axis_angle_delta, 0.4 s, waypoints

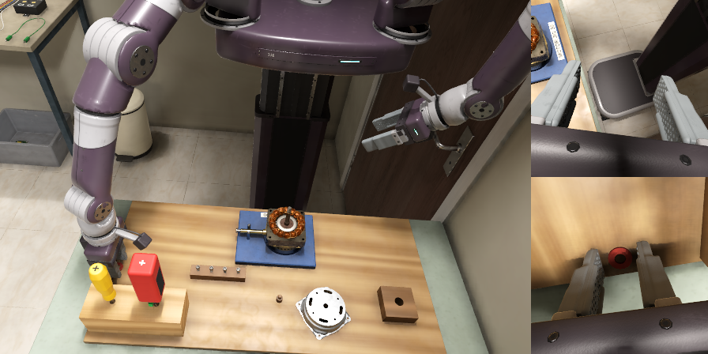R 449 -411 26, 0 0 -100, 100 -3 0, 34. L 225 149 268, -31 -62 -72, -90 44 0, 72. Base. Camera 867 -122 800, -68 4 -73, -2 100 7

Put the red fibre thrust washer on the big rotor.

right position: 0.0 0.0 -0.2
left position: 0.0 0.0 0.0; rotation: -1.00 -0.01 -0.03 0.1
base: 0.0 0.0 0.0
